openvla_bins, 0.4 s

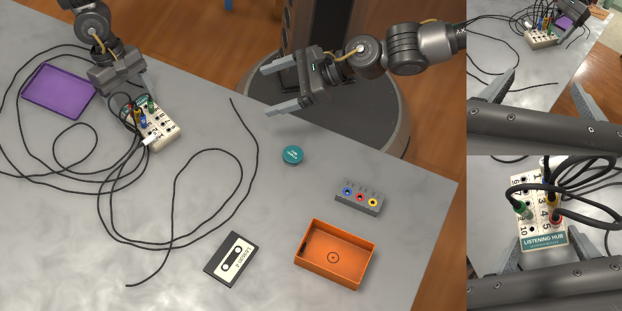R -205 -102 1639, 34 77 54, -74 57 -35, 75. L 73 -132 1573, -89 27 36, -6 -86 50, 92. Camera 1395, 2 -50 -86

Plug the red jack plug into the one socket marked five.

127 126 127 128 128 128 208 128 128 128 128 128 128 213
